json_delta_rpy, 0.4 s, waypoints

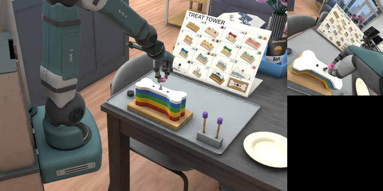R 452 194 175, 0 -1 -100, 91 42 0, 9, tips 16 30 124, 16 65 126, 6 44 66. Base. Camera -29 -864 834, 30 79 -54, 94 -35 2

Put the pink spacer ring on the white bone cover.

{"arm": {"position": {"x": -2.8, "y": 5.0, "z": -13.9}, "rotation": {"roll": 0.1, "pitch": 0.0, "yaw": 0.2}, "grip": 0.00, "thumb": {"thumb_x": 0.3, "thumb_y": 6.9, "thumb_z": -0.9}, "index": {"index_x": 0.8, "index_y": -6.5, "index_z": -1.4}, "middle": {"middle_x": -0.1, "middle_y": 0.0, "middle_z": -0.1}}}
